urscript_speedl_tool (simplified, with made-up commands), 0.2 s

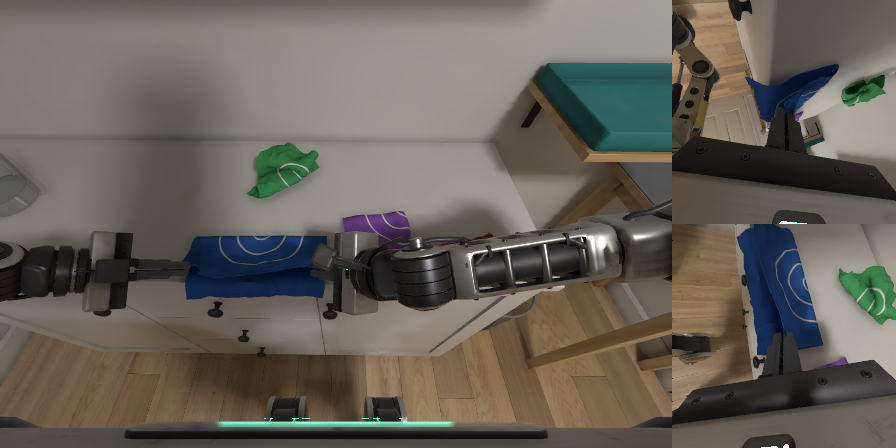R -30 432 214, -61 69 39, 2 -47 88, 2. L -271 435 217, 72 61 32, 1 -48 88, 2. Base. Head 0 54. Camera 1286, 0 81 58, 100 0 0

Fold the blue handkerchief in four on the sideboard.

right: speedl(in_tool([-0.016, -0.041, 0.016, -0.09, -0.01, -0.08]), a=5)
right: rq_move(255)
left: speedl(in_tool([0.013, -0.048, 0.014, -0.05, -0.01, 0.05]), a=5)
left: rq_move(254)
set_base([0.000, 0.000, 0.00])
set_head([0.00, 0.00])
